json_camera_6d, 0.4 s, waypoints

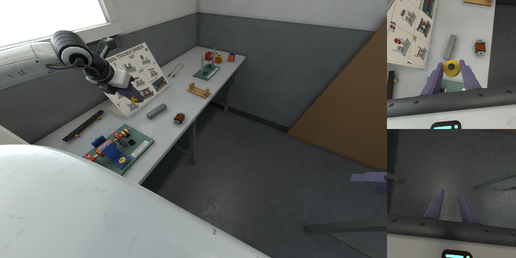R 461 145 338, 24 32 92, 82 44 -37, 38. L -247 -135 552, 12 18 98, 97 19 -16, 43. Base. Head 25 50. Camera 544, 0 -64 -77
{"right": {"position": [0.461, 0.145, 0.338], "rotation": [0.522, -0.839, 0.154, 0.817, 0.441, -0.372], "gripper": 0.038}, "left": {"position": [-0.247, -0.135, 0.552], "rotation": [0.215, -0.965, 0.152, 0.969, 0.191, -0.157], "gripper": 0.043}, "base": [0.000, 0.000, 0.000], "head": [0.436, 0.872]}

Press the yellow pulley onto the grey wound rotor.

{"right": {"position": [0.461, 0.145, 0.338], "rotation": [0.525, -0.837, 0.153, 0.816, 0.444, -0.371], "gripper": 0.038}, "left": {"position": [-0.273, -0.110, 0.560], "rotation": [0.219, -0.954, 0.204, 0.969, 0.188, -0.160], "gripper": 0.024}, "base": [0.000, 0.000, -0.001], "head": [0.435, 0.872]}
